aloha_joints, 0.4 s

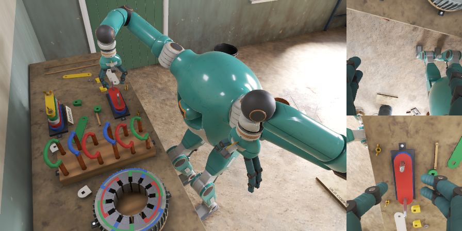R joints 134 106 -83 131 -63 96 -114, 357 -305 186, -1 0 -100, 98 -19 -1, 50, tips 0 -34 146, 12 33 146, -12 33 147. L joints 128 121 -56 130 -47 114 -41, 268 356 272, 0 0 -100, 0 -100 0, 126, tips 0 75 145, 12 -74 147, -12 -74 147. Torso joints 371. Base. Camera 647 562 846, -42 -58 -70, -83 56 3
[2.226, 2.109, -0.972, 2.272, -0.823, 1.981, -0.710, 1.00, 0.000, 0.075, 0.145, 0.012, -0.074, 0.147, -0.012, -0.074, 0.147, 2.347, 1.844, -1.447, 2.282, -1.100, 1.676, -1.989, 0.40, 0.000, -0.034, 0.146, 0.012, 0.033, 0.146, -0.012, 0.033, 0.147, 0.371, 0.000, 0.000, 0.000]

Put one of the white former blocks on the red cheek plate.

[2.226, 2.108, -0.973, 2.272, -0.823, 1.981, -0.710, 1.00, 0.000, 0.075, 0.145, 0.012, -0.074, 0.147, -0.012, -0.074, 0.147, 2.347, 1.843, -1.447, 2.281, -1.100, 1.676, -1.989, 0.40, 0.000, -0.034, 0.145, 0.012, 0.033, 0.146, -0.012, 0.033, 0.146, 0.371, 0.017, 0.061, -0.003]
